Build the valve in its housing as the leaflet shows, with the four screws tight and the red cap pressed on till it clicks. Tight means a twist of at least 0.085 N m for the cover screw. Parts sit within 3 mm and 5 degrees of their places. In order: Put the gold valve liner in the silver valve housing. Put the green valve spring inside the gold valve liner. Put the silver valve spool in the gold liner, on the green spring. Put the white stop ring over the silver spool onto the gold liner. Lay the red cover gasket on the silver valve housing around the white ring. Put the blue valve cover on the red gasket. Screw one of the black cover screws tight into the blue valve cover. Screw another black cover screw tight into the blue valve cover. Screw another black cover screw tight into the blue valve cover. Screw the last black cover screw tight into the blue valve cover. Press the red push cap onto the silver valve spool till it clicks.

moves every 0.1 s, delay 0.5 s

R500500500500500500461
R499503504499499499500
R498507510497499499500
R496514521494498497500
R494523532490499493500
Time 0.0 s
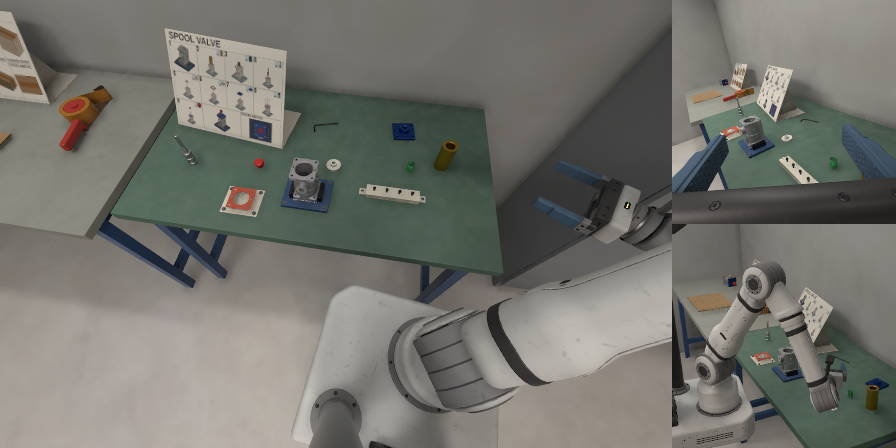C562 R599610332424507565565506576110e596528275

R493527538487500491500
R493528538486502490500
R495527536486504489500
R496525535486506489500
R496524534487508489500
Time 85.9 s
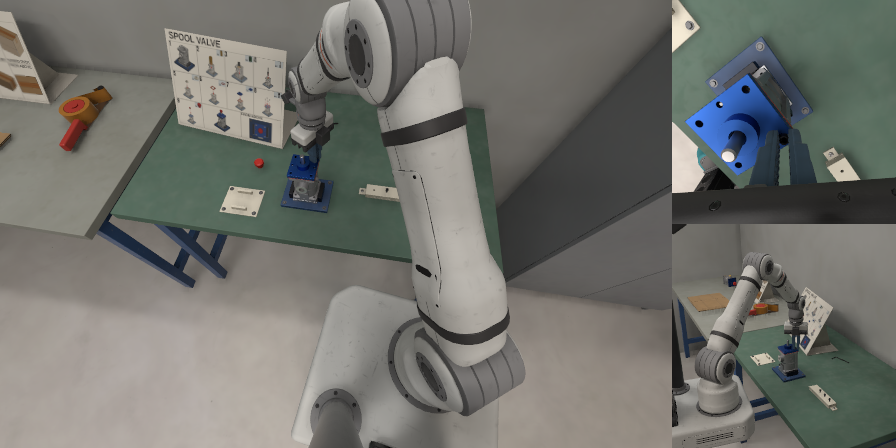C562 R483655386500600500572501570008e513540320

R499499500500495500514
R499499500500488500506
R499499500500472500500
R500500500499457500500
R501500500499447500500
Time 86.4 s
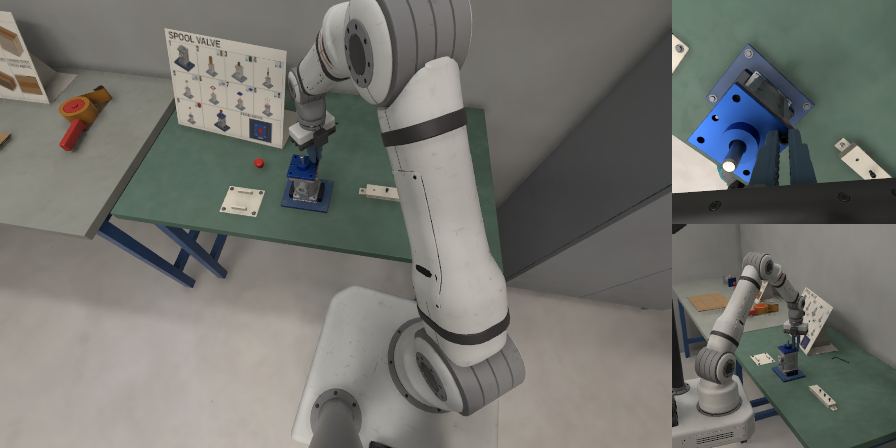C562 R483655386500600500579500561008e513539319

R500500500500443501500
R500500499500441501500
R500500499500440500500
R500500500500440500500
R500499500499441500500
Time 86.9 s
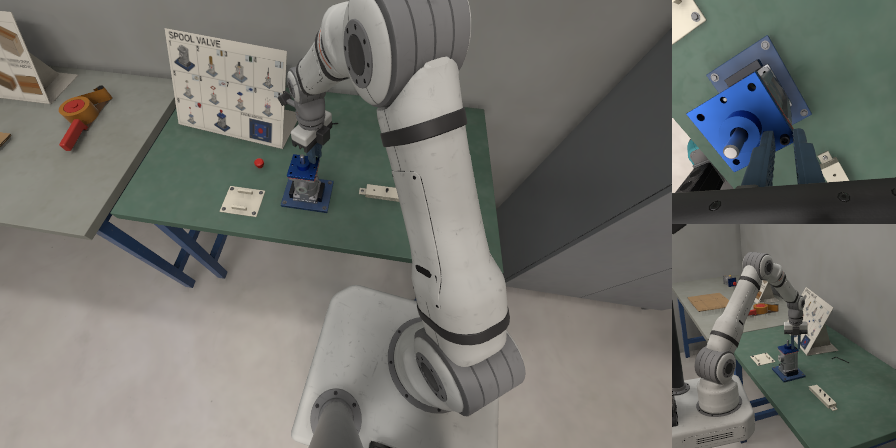C562 R482655386500600500541500591014e513540319

R500499500499441500500
R500500500500440500500
R500500500500440500500
R500500500499441500500
R500500500499441500500
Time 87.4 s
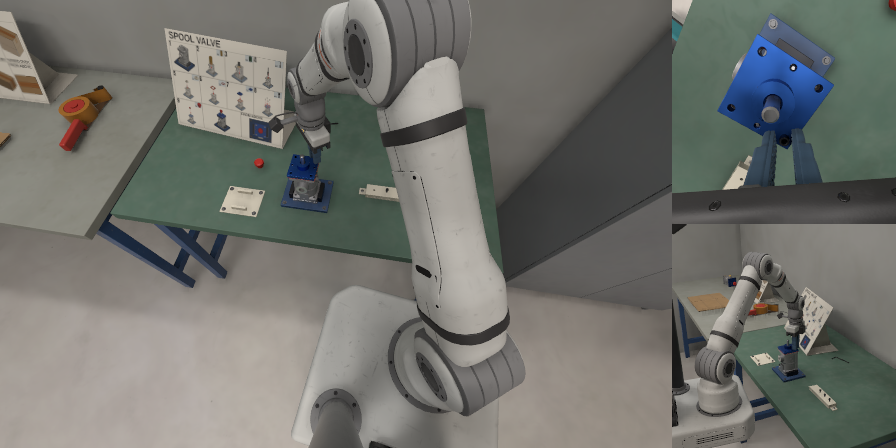C562 R482655386500600500436500577014e513539319

R500500500500440501500
R500499500500440501500
R500499500500441500500
R500500500500441500500
R500500500500440500500
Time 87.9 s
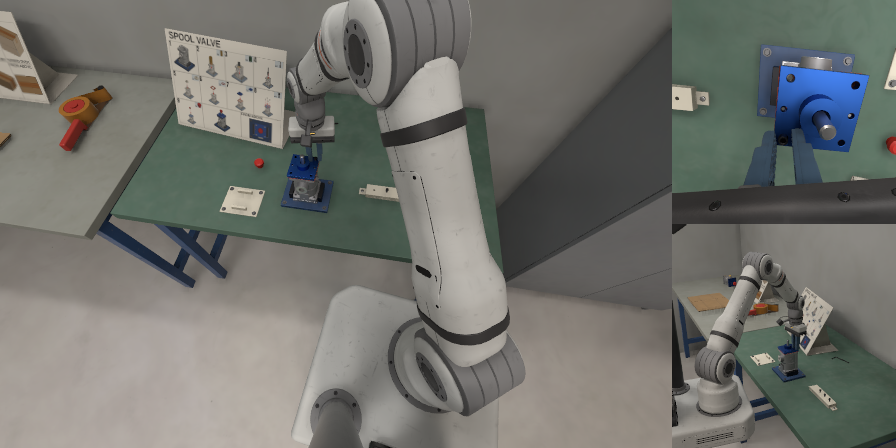C562 R482655386500600500401500487014e513540319

R501500500500440500500
R500500500500441500500
R500500500499441500500
R500500500499440500500
R500500500500440500500
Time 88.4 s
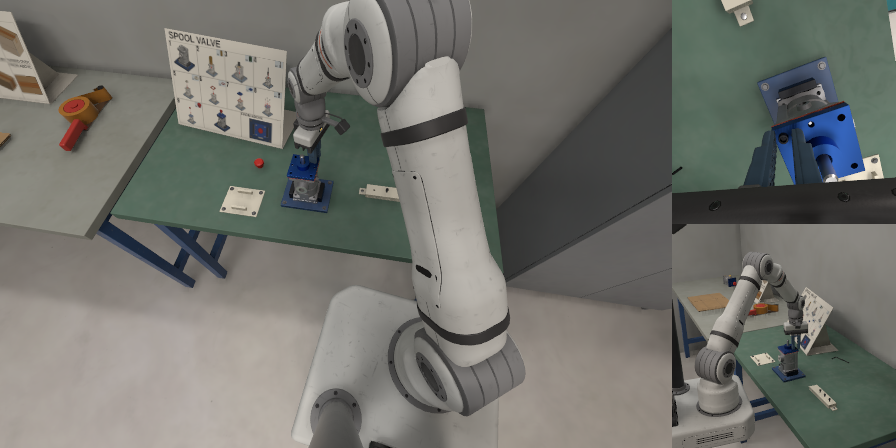C562 R482655386500600501479500402014e513539319

R500499499500441501500
R500499499500441501500
R500500500500445500500
R500500500500465500500
hold
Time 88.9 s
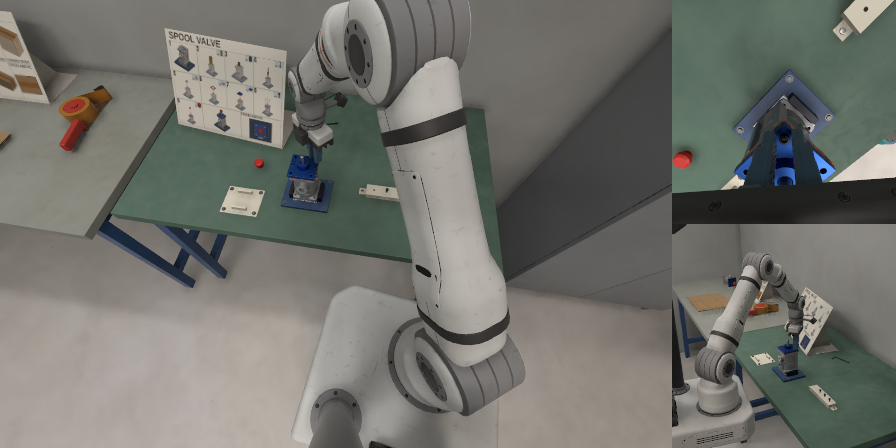C562 R483655386500600500579500438014e513540319

R500499500500498500500
hold
R500500500500501500485
R500500500500505500500
R500500500500511500500
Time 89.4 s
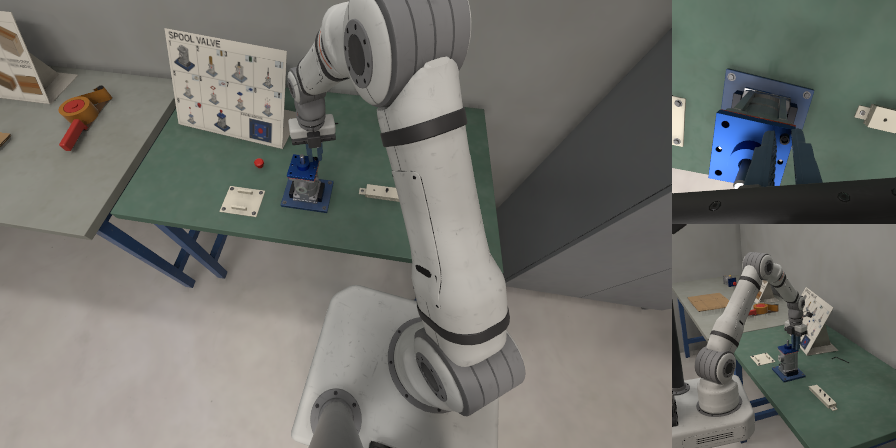C562 R482655386500600500598500520014e513539319

R499500500500527500500
R499500500500543500500
R499500500500553500500
R499500500501558500500
R499500500501560500500
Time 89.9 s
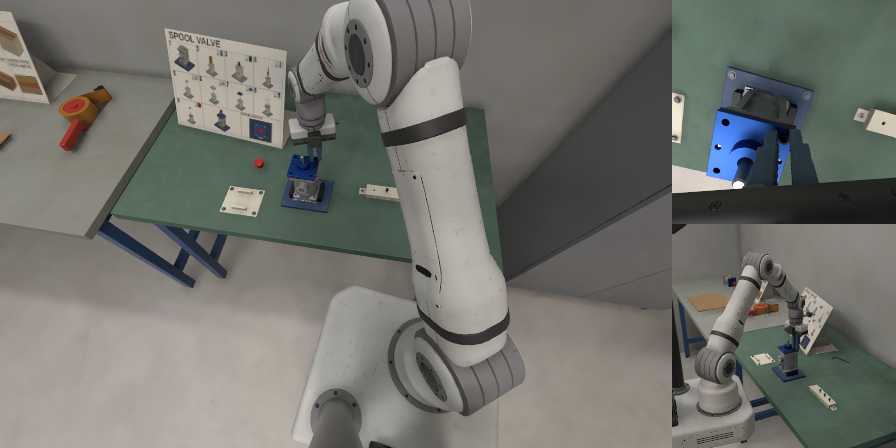C562 R482655386500600500599500515009e513540319

R499500500500560500500
R499500500500560500500
R500500500500560500500
R500500500500560500500
R500500500500560500500
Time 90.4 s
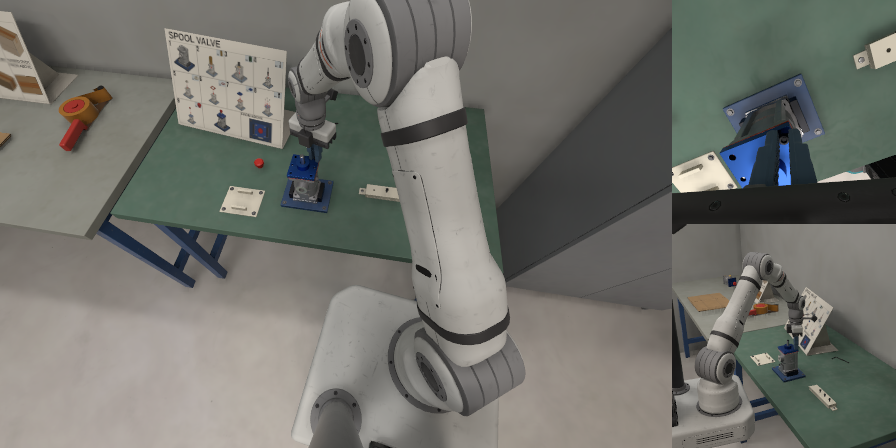C562 R482655386500600501575501434009e513539319

R500500500500559499500
R500500499500559499500
R500500499500560500500
R500500499501560500500
R500500499500559500500
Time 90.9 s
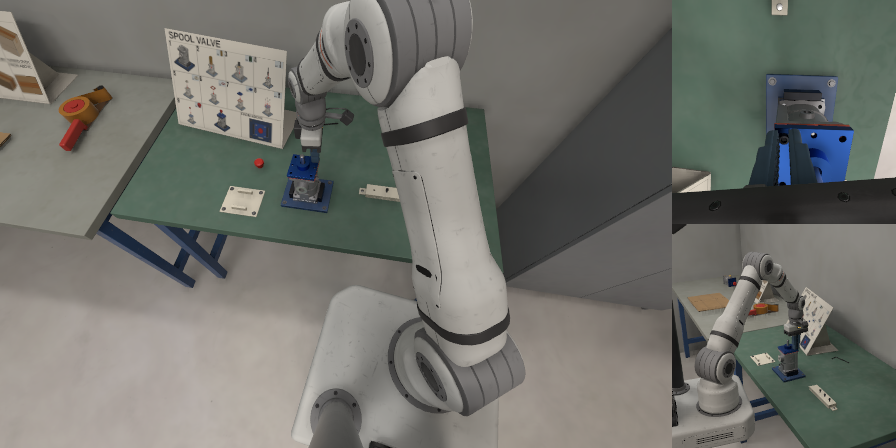C562 R483655386500600500473500404009e513539319

R500500499500559500500
R499500499500560500500
R499500499500560500500
R499500499500559500500
R499500499500559500500
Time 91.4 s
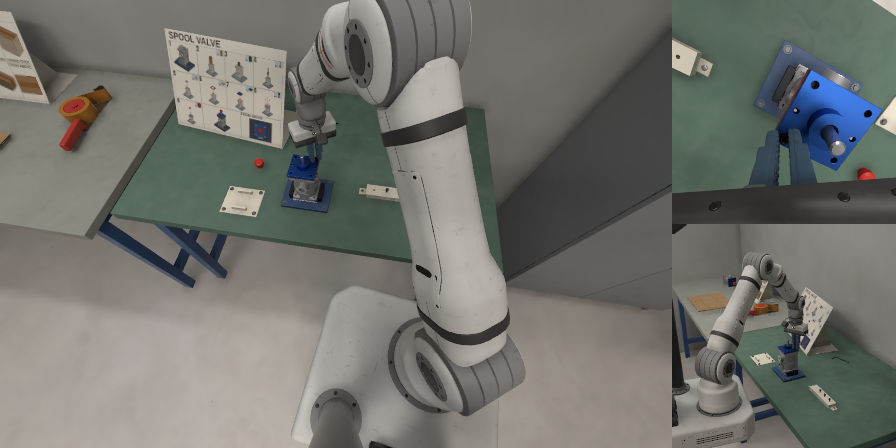C562 R483655386500600501402500482009e513539319

R499500499500560500500
R499500499500560500500
R499500499500559500500
R499500499500559500500
R499500499500560500500
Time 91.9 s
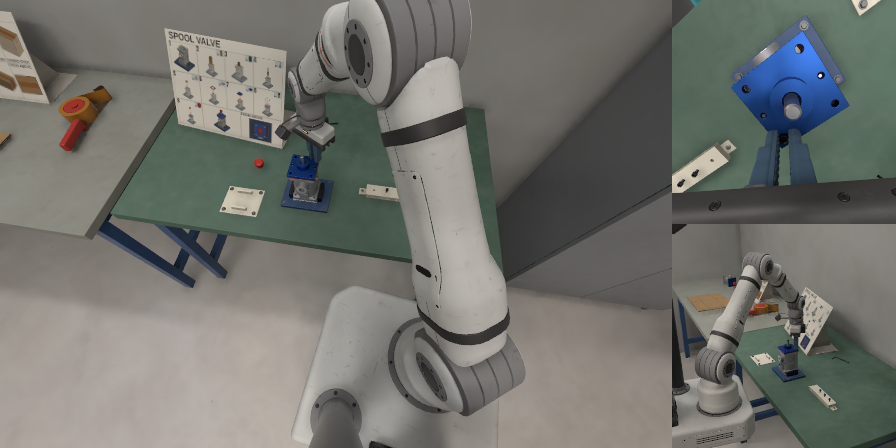C562 R482655386500600500441500581009e513539319

R499500500500556500500
R499500500500535500500
hold
R499500499500502500500
hold
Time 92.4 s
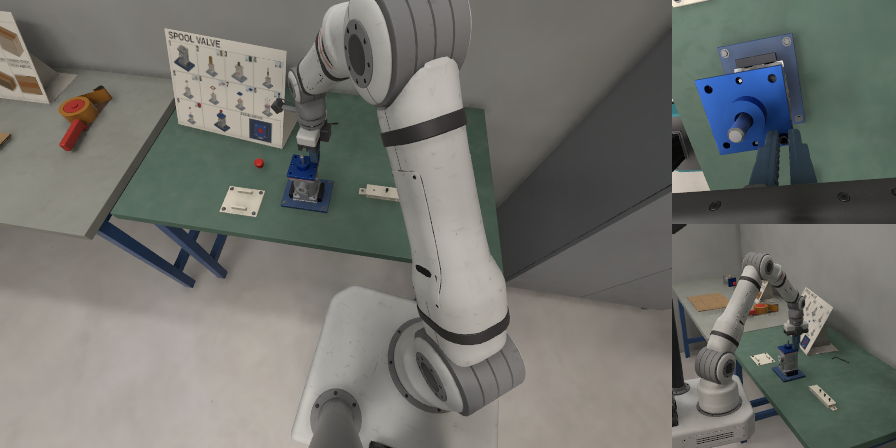C562 R482655386500600500547500588009e513540319

hold
R499500499500495500514
R499500499500488500506
R499500500500472500500
R500500500500456500500
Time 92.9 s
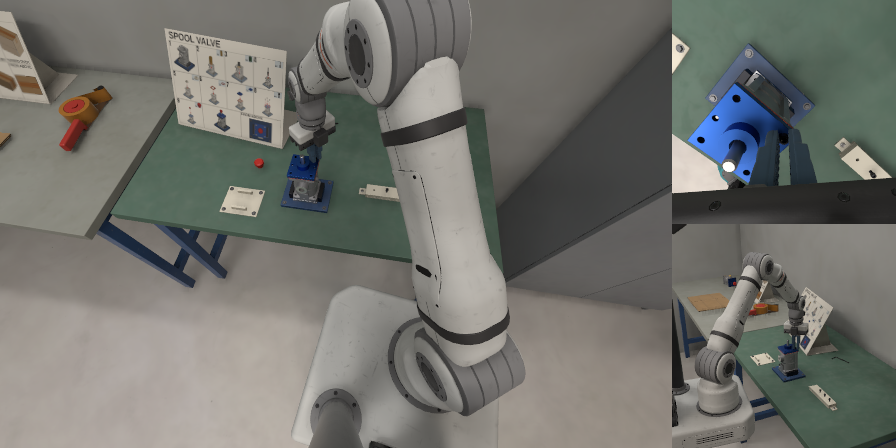C562 R482655386500600500579500561009e513540319

R501500500500447500500
R500500500500443501500
R500500500499441501500
R500500500499440500500
R500499500500441500500
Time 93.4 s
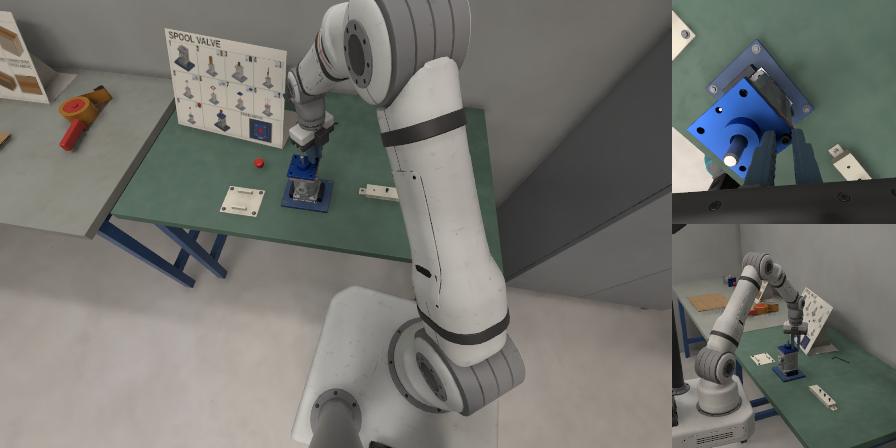C562 R482655386500600500558500582015e513540319

R500499500500441500500
R500500500500440500500
R500500500499440500500
R500500500499441500500
R500500500500441501500
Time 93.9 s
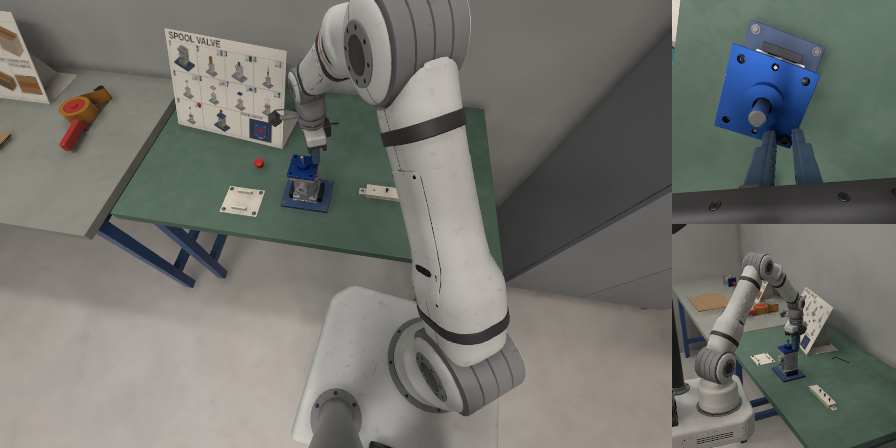C562 R482655386500600500455500589015e513540319

R500500500500441501500
R500499500500441500500
R500499500500440500500
R500500500500440500500
R500500500500441500500
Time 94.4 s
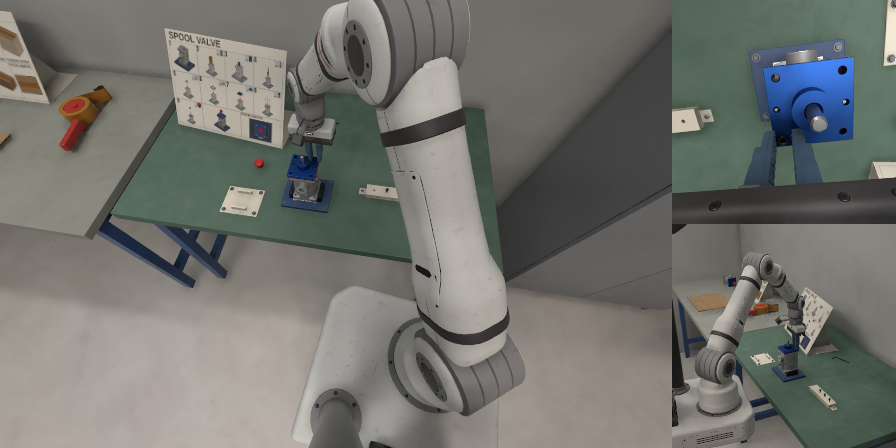C562 R482655386500600500400500499015e513540319

R500500500499441500500
R500500499499441500500
R500500500500441500500
R500499500500440500500
R500499500500440501500
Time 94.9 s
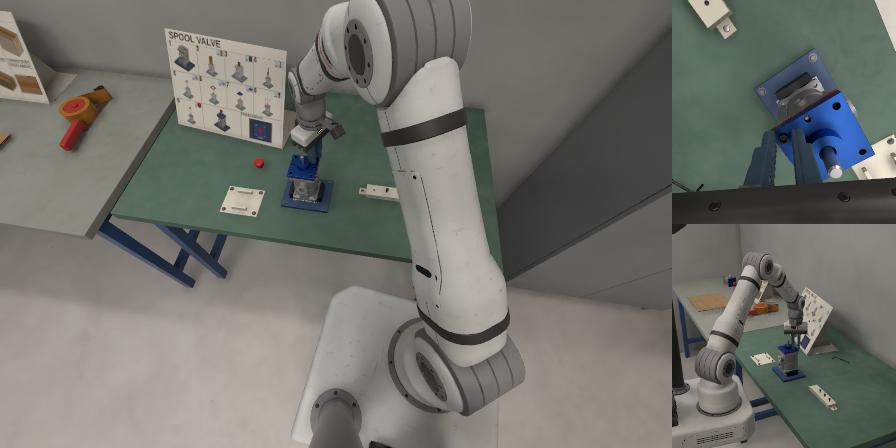C562 R482655386500600501457500410015e513539319

R500500500500441501500
R500500500500441500500
R500500499500440500500
R500500499500444500500
R501499500500466500500
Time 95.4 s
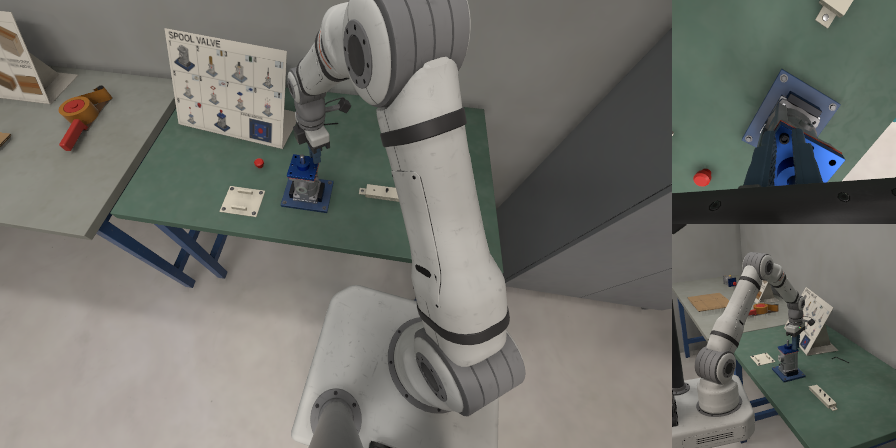C562 R482655386500600500553500415015e513540319

R500499500500488500500
hold
R500500500
R500500500500501500485
R500500500500505500500
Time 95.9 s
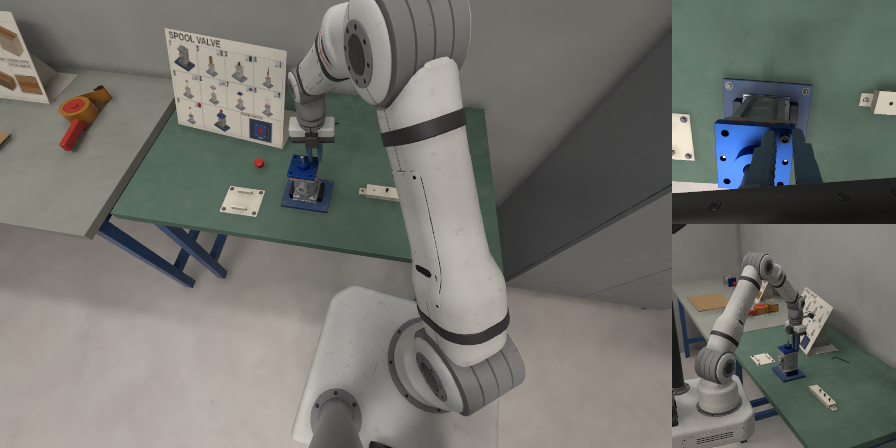C562 R482655386500600500600500509015e513540319

R500500500500511500500
R500500500500527500500
R499500500500543500500
R499500500500551500500
R499500500500553500500
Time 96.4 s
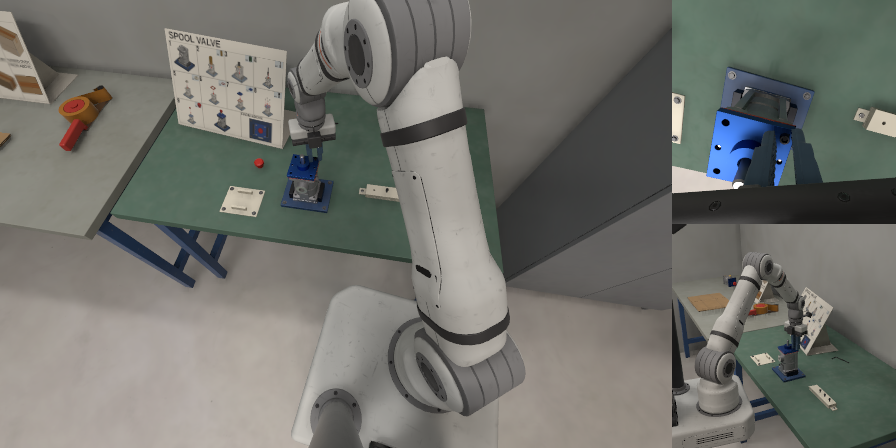C562 R482655386500600500598500518014e513539319

R499500500500554500500
R499500500501554500500
R499500500501554500500
R499500500500554500500
R499500500500554500500
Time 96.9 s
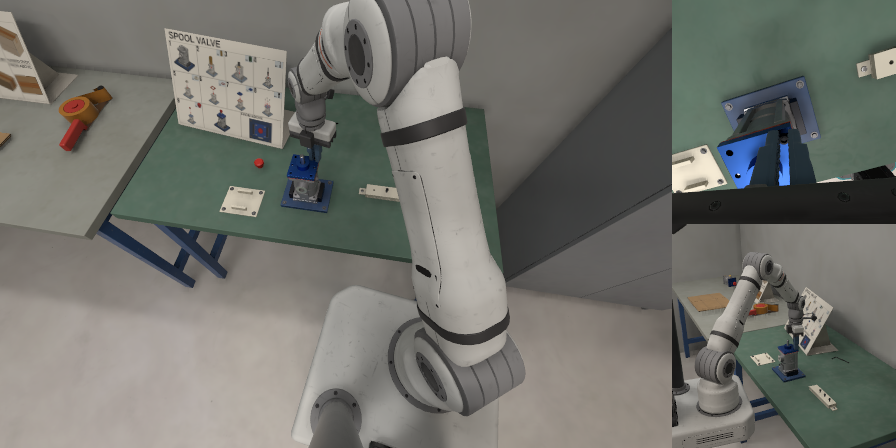C562 R482655386500600500583500444008e513540319

R500500500500554500500
R500500500500554500500
R500500500500554500500
R500500500500554500500
R500500499500554500500
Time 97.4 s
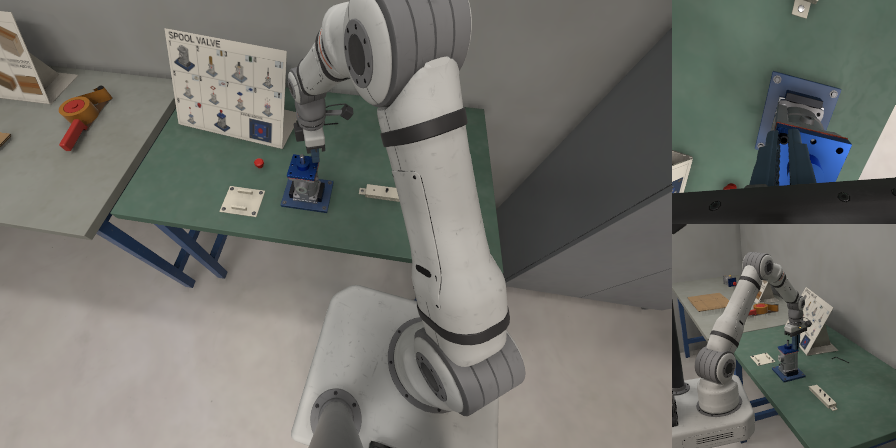C562 R482655386500600501497501400008e513539319

R500500499500554500500
R499500499500554499500
R499500500500554499500
R499500500500554500500
R499501500501554500500
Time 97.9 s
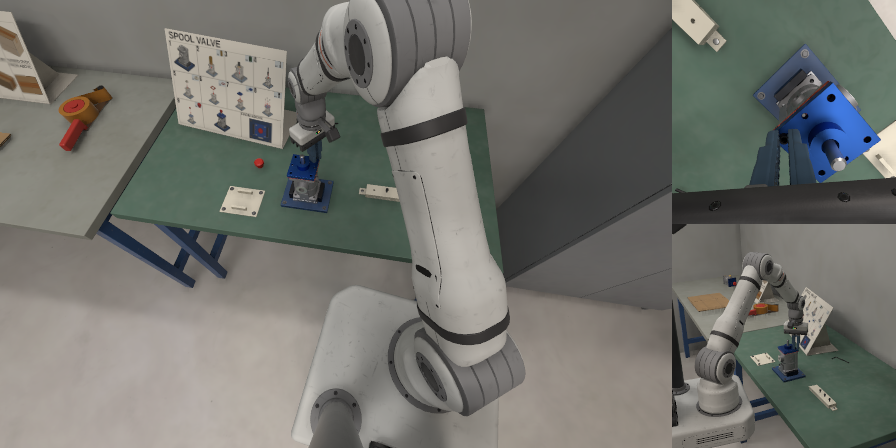C562 R483655386500600500414500450008e513539319

R499501500501550500500
R499501500500532500500
hold
hold
hold
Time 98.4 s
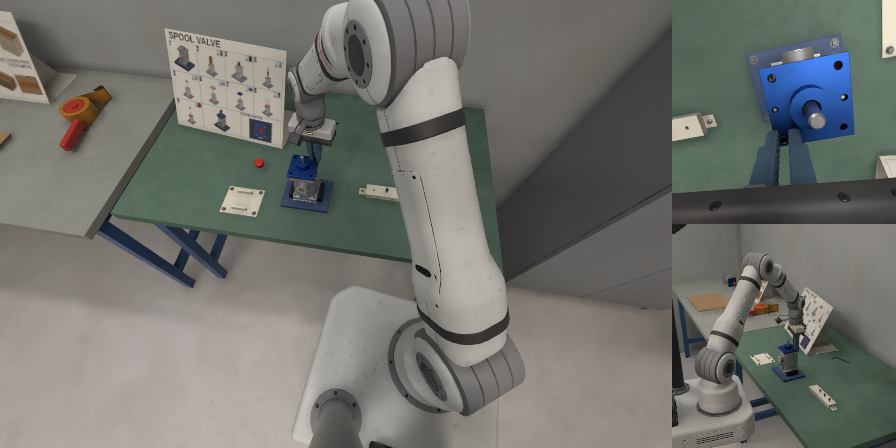C562 R482655386500600500412500547008e513540319

R500501500501524500500
R500501500501547500500
R500501500500556500500
R501501500500557500500
R501501500500557499500
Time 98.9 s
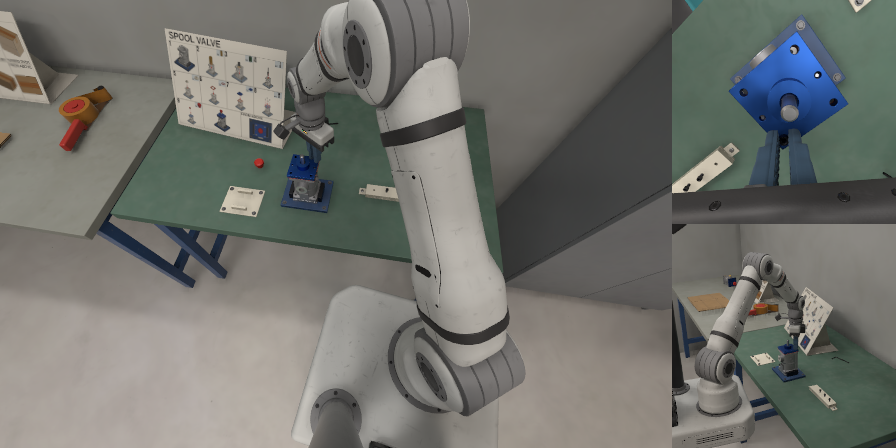C562 R482655386500600500428500570008e513540320

R501501500500557499500
R500501499500557500500
R500501499500553500500
R500501499500533500500
R500501499500512500500
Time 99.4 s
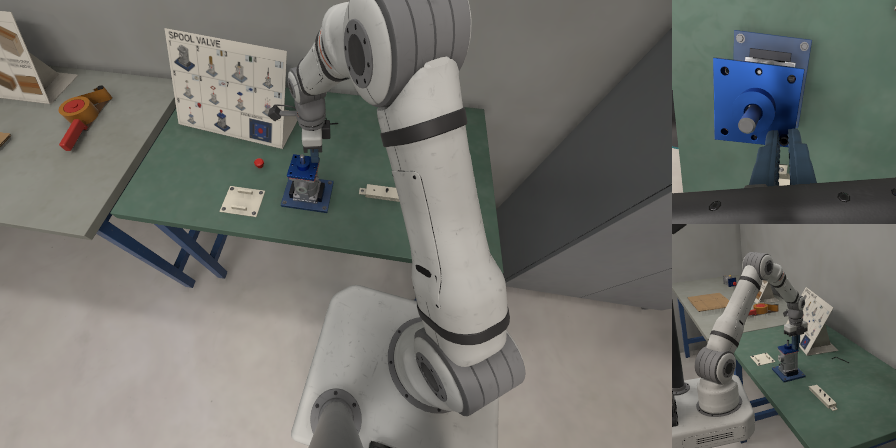C562 R482655386500600500518500598008e513540319

hold
hold
R500500500500500500500
hold
hold
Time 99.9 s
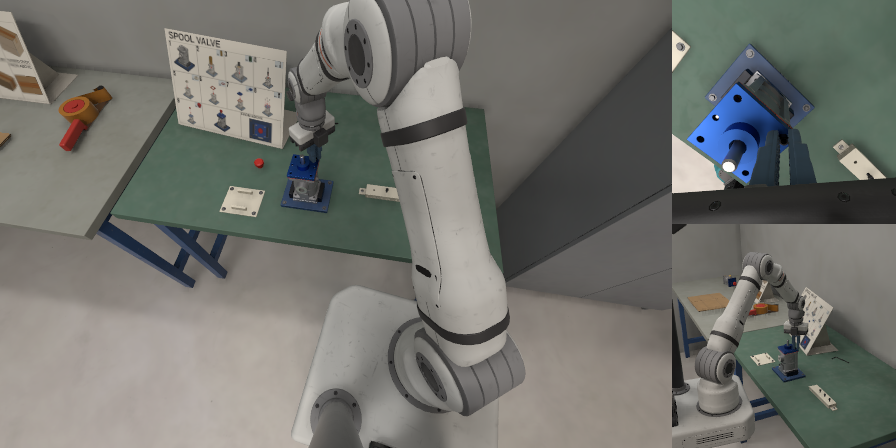C562 R482655386500600501579500562008e513540319

hold
R500500500500499500514
R500500500500500500512
R500500500500500500500
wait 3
R500491500
R502482500500498500500
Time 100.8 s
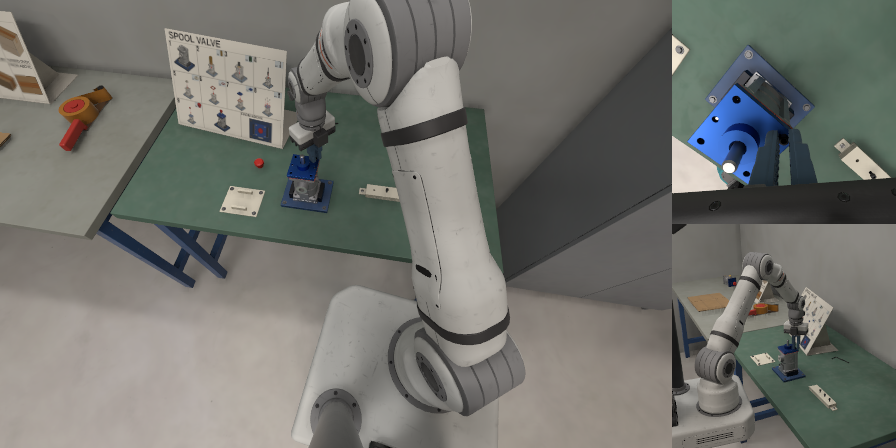C562 R482655386500600501579500561018e513540319

R515478498501488500500
R528482497503476501500
R536495496502467501500
R538509496500462499500
R535517497500460498500
R532518496500460498500
